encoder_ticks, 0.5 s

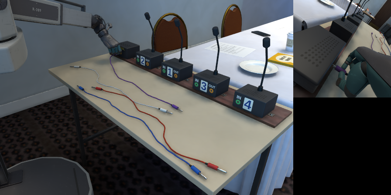R joints -47 73 235 -38 -83 127, 605 421 32, 18 7 -98, 39 -92 0, 0, tips 17 38 105, 19 57 105, 7 33 70, -8 29 64, -17 31 57. Torso joints 697. Base. Camera 244 -1013 549, 32 81 -49, 93 -37 -1
1510,2876,235,1613,1108,3489,0,17,38,105,19,57,105,7,33,70,-8,29,64,-17,31,57,697,0,0,2048

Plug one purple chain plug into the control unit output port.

1518,2880,253,1612,1111,3478,0,20,56,90,24,38,89,7,32,70,-8,28,64,-17,31,57,697,0,0,2048
